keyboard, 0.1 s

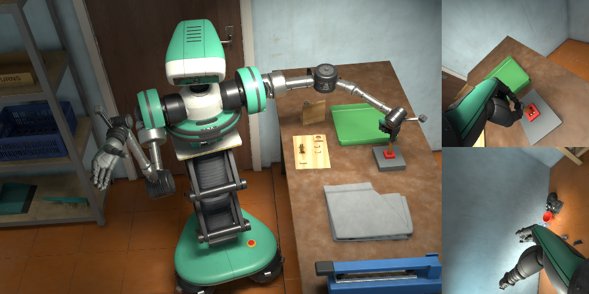R -427 1009 1064, 47 -17 -87, -78 39 -50, 96, tips 15 -12 123, 21 106 124, 4 106 125, -13 107 122, -28 104 102. L 571 1442 1586, 2 100 -2, -11 -1 -99, 4, tips 15 -33 124, 16 -60 125, 7 -44 72, -10 -40 64, -21 -39 58. Base. Camera 1574, -7 67 74, 100 10 0

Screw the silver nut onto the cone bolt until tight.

L> w1 e5 x4 thumb 0 -2 0 index 0 1 0 middle 0 0 -1 ring 0 -1 -2
